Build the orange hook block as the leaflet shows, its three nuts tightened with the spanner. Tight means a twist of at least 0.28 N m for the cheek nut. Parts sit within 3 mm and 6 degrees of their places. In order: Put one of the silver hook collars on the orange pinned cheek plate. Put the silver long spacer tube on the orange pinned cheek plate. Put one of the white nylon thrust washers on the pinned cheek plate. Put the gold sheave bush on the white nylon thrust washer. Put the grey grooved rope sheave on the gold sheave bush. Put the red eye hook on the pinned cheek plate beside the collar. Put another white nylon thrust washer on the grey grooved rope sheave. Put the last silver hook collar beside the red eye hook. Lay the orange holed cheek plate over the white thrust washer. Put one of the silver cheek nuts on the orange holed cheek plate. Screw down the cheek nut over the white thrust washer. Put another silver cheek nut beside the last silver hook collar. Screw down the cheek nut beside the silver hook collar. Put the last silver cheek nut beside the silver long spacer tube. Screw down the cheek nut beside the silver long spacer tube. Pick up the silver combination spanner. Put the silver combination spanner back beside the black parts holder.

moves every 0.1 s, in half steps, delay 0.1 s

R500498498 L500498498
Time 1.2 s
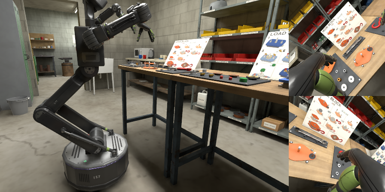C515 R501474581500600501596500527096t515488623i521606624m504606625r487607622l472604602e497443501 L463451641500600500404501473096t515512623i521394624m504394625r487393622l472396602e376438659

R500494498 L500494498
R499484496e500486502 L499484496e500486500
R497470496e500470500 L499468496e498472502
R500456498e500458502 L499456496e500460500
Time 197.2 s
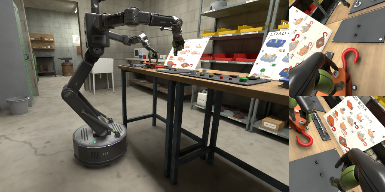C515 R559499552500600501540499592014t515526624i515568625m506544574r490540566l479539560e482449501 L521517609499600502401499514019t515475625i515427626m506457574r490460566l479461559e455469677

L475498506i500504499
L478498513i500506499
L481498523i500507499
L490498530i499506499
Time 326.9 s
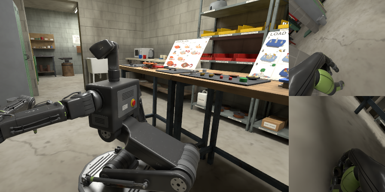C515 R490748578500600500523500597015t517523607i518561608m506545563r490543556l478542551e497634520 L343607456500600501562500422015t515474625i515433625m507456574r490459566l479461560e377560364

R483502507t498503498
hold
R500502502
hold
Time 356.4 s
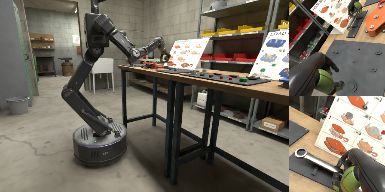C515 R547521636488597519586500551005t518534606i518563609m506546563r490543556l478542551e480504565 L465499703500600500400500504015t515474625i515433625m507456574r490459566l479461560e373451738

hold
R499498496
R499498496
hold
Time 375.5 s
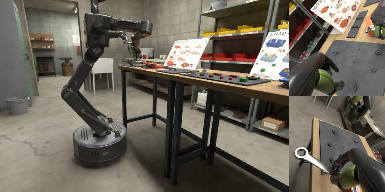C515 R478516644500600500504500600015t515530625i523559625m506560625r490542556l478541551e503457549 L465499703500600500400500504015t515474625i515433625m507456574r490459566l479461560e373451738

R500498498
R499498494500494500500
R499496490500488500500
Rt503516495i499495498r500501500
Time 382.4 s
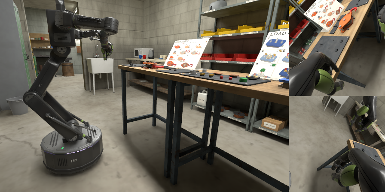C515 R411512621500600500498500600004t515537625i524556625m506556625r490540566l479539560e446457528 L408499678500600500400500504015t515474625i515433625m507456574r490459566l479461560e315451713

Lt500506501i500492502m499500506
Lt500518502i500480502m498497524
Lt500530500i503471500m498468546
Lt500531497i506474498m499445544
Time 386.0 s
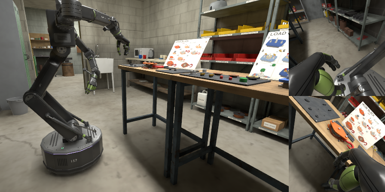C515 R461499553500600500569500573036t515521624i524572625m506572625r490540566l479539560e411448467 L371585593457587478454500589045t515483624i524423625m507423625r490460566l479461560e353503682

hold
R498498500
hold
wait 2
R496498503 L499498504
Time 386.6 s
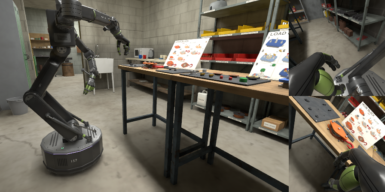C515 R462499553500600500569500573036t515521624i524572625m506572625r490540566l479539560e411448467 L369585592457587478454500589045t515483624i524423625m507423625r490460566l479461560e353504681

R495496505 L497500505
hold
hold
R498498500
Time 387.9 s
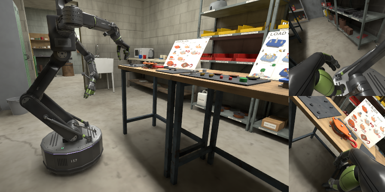C515 R461509554500600500569500573036t515521625i524572625m506572625r490540566l479539560e411456467 L369595592457587478454500589045t515483624i524423625m507423625r490460566l479461560e353512681

R498542502e500542500 L498544500e500544498
R498538502e500542500 L498540502e502542500
R496538501e500542500 L498540502e500542500
R496540501e500542500 L498540502e500542498
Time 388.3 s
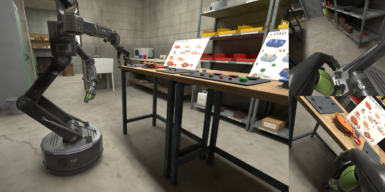C515 R461519554500600500569499573036t515521625i524572625m506572625r490540566l479539560e411465467 L369605592457587478454500589045t515483624i524423625m507423625r490460566l479461560e353522681

R498538500e500540500 L498540500e500542498
R498536502e502540500 L500538500e502540500
R498538502e500542500 L500540500e502542500
R498538500e500542500 L498538502e502540502
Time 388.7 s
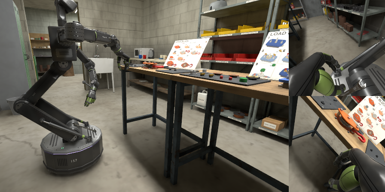C515 R461528554500600500569500573036t515521625i524572625m506572625r490540566l479539560e411474467 L369614592457587478454500589045t515483624i524423625m507423625r490460566l479461560e352531680

R498540500e500542500 L498540502e500542500
R498538500e500540500 L500538502e500542500
R498538502e502542502 L500540500e500542500
R500540502e502542502 L498540500e502542500
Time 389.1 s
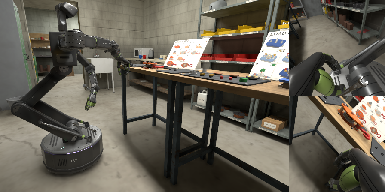C515 R461537554500600500569500573036t515521624i524572625m506572625r490540566l479539560e411483467 L369623592457587478454500589045t515483624i524423625m507423625r490460566l479461560e353540681

R500544502e502544500 L498544500e500544498
R498540500e500542500 L500540500e500542498
R498536500e500540500 L500538500e500540500
R498538500e500540500 L500538502e502540500
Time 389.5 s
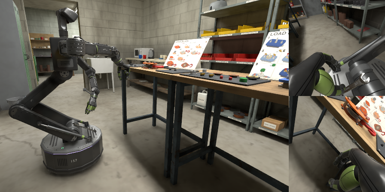C515 R461546554500600500569500573036t515521625i524572625m506572625r490540566l479539560e411492467 L369632592457587478454500589045t515483624i524423625m507423625r490460566l479461560e352549680

R500540502e502542502 L498540502e500542500
R498540502e502542500 L498540502e500542500
R498536502e500540500 L500538500e502540500
R498530500e500540500 L500532500e503538504
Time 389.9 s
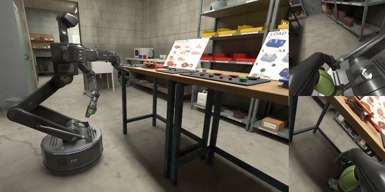C515 R461555554500600500569500573036t515521625i524572625m506572625r490540566l479539560e411501467 L369641592457587478454500589045t515483624i524423625m507423625r490460566l479461560e352558681

R500520500e500534500 L500520500e503530506
R500510500e500520500 L498510502e503516504
R500502502
hold
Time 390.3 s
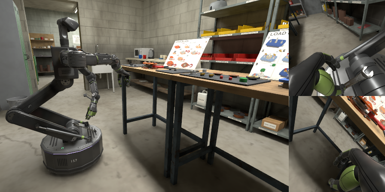C515 R461559554500600500569499573036t515521624i524572625m506572625r490540566l479539560e411508467 L369645592457587478454500589045t515483624i524423625m507423625r490460566l479461560e353564682

hold
hold
L500500500
L500506500t500498500i500501500
L496518501498500500500t500493499i500503500m499503500r500500499l500500499
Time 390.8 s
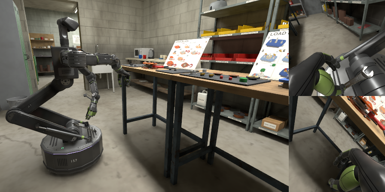C515 R461559554500600500569499573036t515521625i524572625m506572625r490540566l479539560e411508467 L369645592457587478454500589045t515483624i524423625m507423625r490460566l479461560e353564682

L494532501496500503500t500498500i500501500m500501500r501500500l501500500
L490542499496500503500t500493499i500504500m500504500r500500499l500500499
L490548499496498501500t500502500i500501500m500501500r500500501l500500501
L490552501496498501500
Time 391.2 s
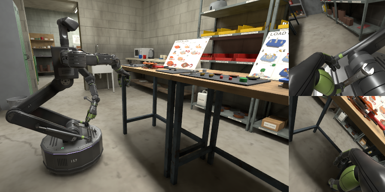C515 R461559554500600500569499573036t515521625i524572625m506572625r490540566l479539560e411508467 L367652592456586476454501589037t515478624i524426625m507426625r490460565l479461559e350567678

L492546501i500499500
L494534501498498500500
L496520501
L498508500498500500500
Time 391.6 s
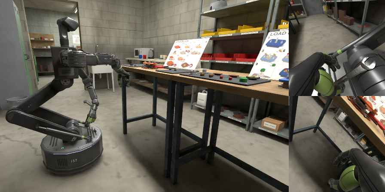C515 R461559554500600500569499573036t515521625i524572625m506572625r490540566l479539560e411508467 L365661592455586474453502588040t515481624i524426625m506426625r490460566l478461560e345573673

hold
hold
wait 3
L502500502
hold
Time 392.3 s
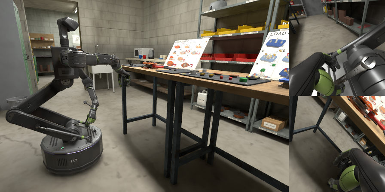C515 R461559554500600500569499573036t515521624i524572625m506572625r490540566l479539560e411508467 L365662592455585473453503588040t515481624i524426625m506426625r490460566l478461560e345574672

hold
hold
L495508497t500498500i500501500l500500499
L489516494t500496500i500502500m500502500r500500498l501500498
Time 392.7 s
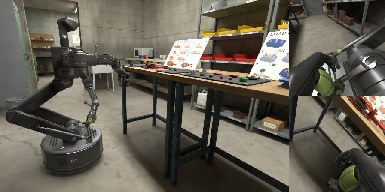C515 R461559554500600500569499573036t515521625i524572625m506572625r490540566l479539560e411508467 L365662592455585473453503588040t515481624i524426625m506426625r490460566l478461560e345574672

L485524492500500502500t500498500i500501500m500501500r500500499l501500500
L485528492t500497500i500502500m500502500r500500498l501500499
L489520494t500501500i500501500r500500501l500500501
L493512497
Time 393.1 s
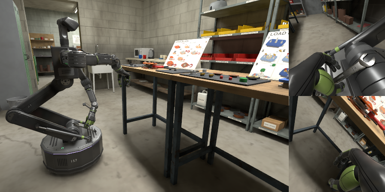C515 R461559554500600500569499573036t515521625i524572625m506572625r490540566l479539560e411508467 L362667590454585473453502588035t515477624i524428625m506427625r490460565l479461559e343576668

hold
L498500500498500500500
hold
Lt500496500i500505500m500504500
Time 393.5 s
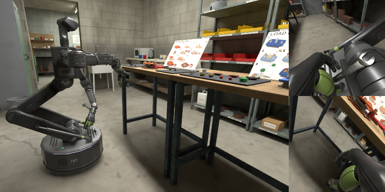C515 R461559554500600500569499573036t515521624i524572625m506572625r490540566l479539560e411508467 L362668590454585473453503588036t515479624i524428625m506428625r490460566l479461560e342577666

hold
Li500505500m500504500
Lt500497500i500505500m500504500
Lt500497500i500505500m500504500
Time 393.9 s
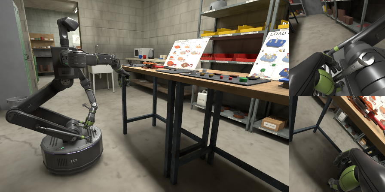C515 R461559554500600500569499573036t515521625i524572625m506572625r490540566l479539560e411508467 L362668590454585473453503588027t515475624i524433625m506432625r490460566l479461560e342577667

Lt500497500i500505500m500504500
Lt500496500i500505500m500504500
Lt500496500i500501499m500504500
L500500502t500496500i500500499m500504500
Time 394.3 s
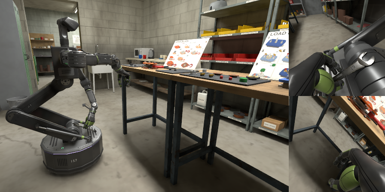C515 R461559554500600500569499573036t515521625i524572625m506572625r490540566l479539560e411508467 L362668590454585473453503588019t515471624i524438626m506437625r490460566l479461560e342577667

Lt500501500m500504500
Lt500498500i499503500m500501500
Lt500497499m500501499r500500497l500500498
Lt500496499i499504500
Lm500502499r500500497l501500497
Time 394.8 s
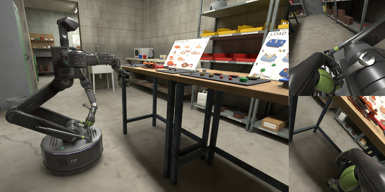C515 R461559554500600500569499573036t515521624i524572625m506572625r490540566l479539560e411508467 L362668590454585473453503588017t515470624i523439626m506438625r490460565l478461559e342577666

Li500503499r500500497
Lr500499498l501499498
Lr500499498
Lt500498500i500501500m500501500r500499500
Lt500501500i499500500m499500500r500501501l500501501
Lt500502500i500498500m500498500r500501501l500501501
Lt500504500i500496500m500496500
Li500497500
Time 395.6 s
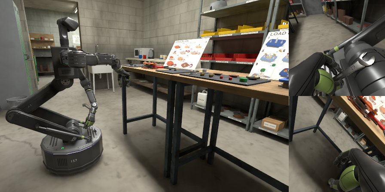C515 R461559554500600500569499573036t515521625i524572625m506572625r490540566l479539560e411508467 L362668590454585473453503588019t515471624i523437626m506437625r490460562l479461556e342577666

Lt500501500
Li500498500m500499500r500500502l500500501
Lm500499500l500500502
L500500498r500500502
L498504498r500500502l500500502
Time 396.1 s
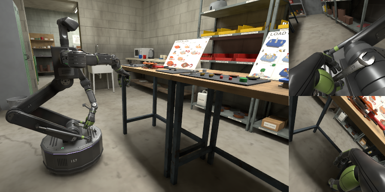C515 R461559554500600500569499573036t515521625i524572625m506572625r490540566l479539560e411508467 L362669590454585473453503588024t515473624i524433626m506434625r490460564l478461558e342578666

L498504498
hold
hold
Lt500496500i500506500m500505500
hold
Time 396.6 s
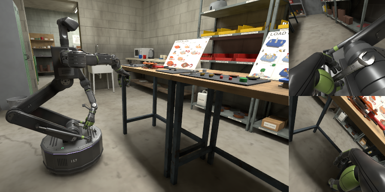C515 R461559554500600500569499573036t515521625i524572625m506572625r490540566l479539560e411508467 L361669590454585473453503588025t515473624i524433626m506433625r490460566l478461559e342578666

Lt500496500i500506500m500505500
Lt500501500i500506500m500505500
Lt499500500i500502500m500501500
Lt500494498i499504498m500503498
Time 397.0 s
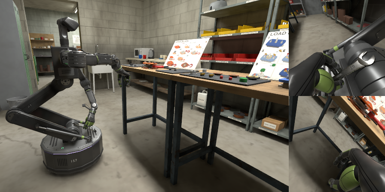C515 R461559554500600500569499573036t515521624i524572625m506572625r490540566l479539560e411508467 L361669590454585473453503588018t515471625i524438626m506438626r490460566l478461559e342578666

Lt501487497i499505498m500504498r500500497l501500497
Lt502483495i499507497m500506497
Lt502485496r500500497
Li499508498r500500497l501499497
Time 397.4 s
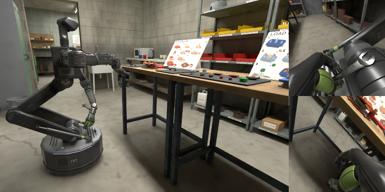C515 R461559554500600500569499573036t515521625i524572625m506572625r490540566l479539560e411508467 L361669590454585473453503588015t515470624i524439626m507439625r490460563l479461557e342578666

Lr500500497
hold
Li498508497r500500497l500500498
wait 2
Lm499506498r500499498l500499498
L498498498
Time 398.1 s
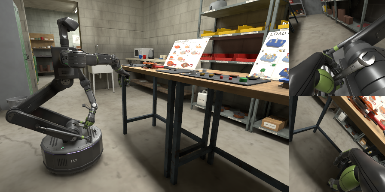C515 R461559554500600500569499573036t515521625i524572625m506572625r490540566l479539560e411508467 L361669590454585473453503588015t515470624i524440626m507439625r491460558l479460553e342578666

hold
Lt502485496r499499499l500499499
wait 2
L500496502r500498500
L503494504
